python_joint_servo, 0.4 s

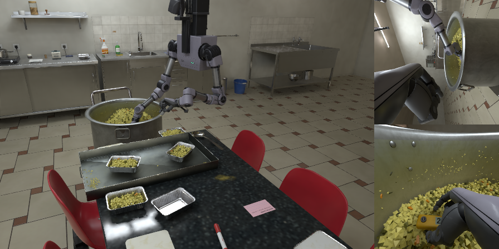R joints 13 5 47 54 -26 -14, 500 -215 614, 10 56 -82, 96 -26 -6, 32, tips 15 14 124, 23 79 126, 5 44 75, -11 40 66, -27 38 60. L joints -12 9 126 67 -65 -108, 439 126 933, 77 -31 -57, 18 95 -27, 0, tips 21 -44 80, 20 -47 124, 5 -43 75, -11 -40 66, -27 -38 60. Torso joints 497. Base. Camera 1424 1615 1599, -59 -71 -40, -77 63 1
right.servo_j([0.235, 0.080, 0.815, 0.946, -0.452, -0.249])
right.gripper.move(0.032)
right.move_thumb(0.015, 0.014, 0.124)
right.move_index(0.023, 0.079, 0.126)
right.move_middle(0.005, 0.044, 0.075)
right.move_ring(-0.011, 0.040, 0.066)
right.move_little(-0.027, 0.038, 0.060)
left.servo_j([-0.209, 0.164, 2.195, 1.164, -1.135, -1.885])
left.gripper.move(0.000)
left.move_thumb(0.021, -0.044, 0.080)
left.move_index(0.020, -0.047, 0.124)
left.move_middle(0.005, -0.043, 0.075)
left.move_ring(-0.011, -0.040, 0.066)
left.move_little(-0.027, -0.038, 0.060)
torso.move(0.497)
base.move(0.000, 0.000, 0.000)

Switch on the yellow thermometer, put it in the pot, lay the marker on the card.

right.servo_j([0.115, 0.111, 1.162, 0.761, -0.611, 0.024])
right.move_little(-0.027, 0.038, 0.059)
left.servo_j([-0.210, 0.162, 2.195, 1.163, -1.136, -1.886])
left.move_thumb(0.021, -0.044, 0.081)
left.move_index(0.020, -0.047, 0.125)
